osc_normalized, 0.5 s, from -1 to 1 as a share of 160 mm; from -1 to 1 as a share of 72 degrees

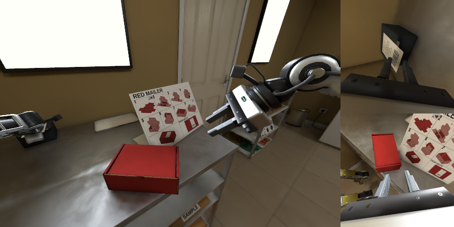R 413 -132 1084, 31 61 -73, 95 -13 30, 40. L 593 636 942, 45 70 -56, -45 -36 -82, 30. Base. Camera 132 -2 1258, 90 -2 -43, -3 -100 0

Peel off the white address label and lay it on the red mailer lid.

[0.000, 0.000, 0.000, 0.000, 0.000, 0.000, 0.28, 0.025, 0.015, 0.005, 0.000, 0.000, 0.000, 1.00, 0.000, 0.000, 0.000]
